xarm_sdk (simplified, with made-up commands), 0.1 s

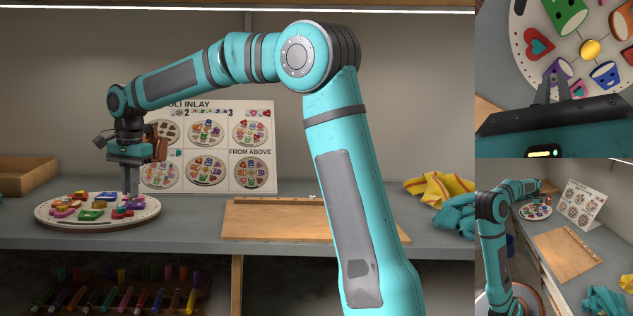R 295 693 67, 0 0 -100, 9 100 0, 15. Camera -779 -64 404, 90 39 -19, 40 -92 2
arm.set_servo_cartesian([295.5, 693.3, 67.4, 179.9, 0.3, 174.8])
arm.set_gripper_position(118)

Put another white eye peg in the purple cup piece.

arm.set_servo_cartesian([294.2, 695.1, 66.7, 179.8, 0.2, 174.6])
arm.set_gripper_position(109)
